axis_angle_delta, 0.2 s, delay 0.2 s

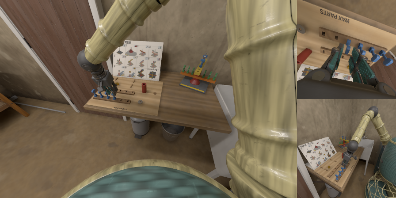R 623 192 94, 33 -8 -94, 24 97 0, 26. Base. Camera 133 -5 478, 72 -4 -69, -6 -100 0

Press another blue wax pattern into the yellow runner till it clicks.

position: 0.3 -0.1 -1.8
base: 0.0 0.0 0.0
